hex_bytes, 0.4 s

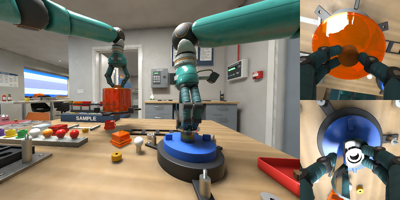R 100 64 271, 1 100 -8, -10 -8 -99, 38, tips 0 -29 145, 12 26 146, -12 27 146. L -158 -63 496, 0 100 0, 100 0 6, 25, tips 0 21 145, 12 -21 146, -12 -23 147. Base. Camera 163, 0 3 100, 100 0 0

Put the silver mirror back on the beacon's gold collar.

8007F5860800800800D0A800800800800800800800800800800800800800800800EAD800800800800800800800800800800800800
